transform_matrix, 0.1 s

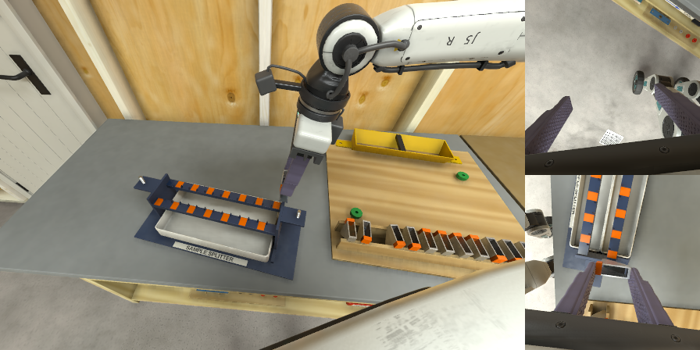R 403 -161 204, 7 14 -99, 88 -48 0, 51. L 180 449 235, 0 0 -100, 29 -96 0, 128. Base. Head -17 48. Camera 145 -23 539, 63 -20 -75, -30 -96 0
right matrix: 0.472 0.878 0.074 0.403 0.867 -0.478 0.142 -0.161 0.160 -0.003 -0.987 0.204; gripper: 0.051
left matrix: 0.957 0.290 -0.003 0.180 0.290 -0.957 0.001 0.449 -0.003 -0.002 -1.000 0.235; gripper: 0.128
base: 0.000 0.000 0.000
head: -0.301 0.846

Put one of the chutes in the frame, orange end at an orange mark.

right matrix: 0.479 0.874 0.077 0.426 0.861 -0.486 0.149 -0.112 0.168 -0.005 -0.986 0.207; gripper: 0.041
left matrix: 0.957 0.290 -0.003 0.180 0.290 -0.957 0.000 0.450 -0.003 0.000 -1.000 0.235
head: -0.299 0.846
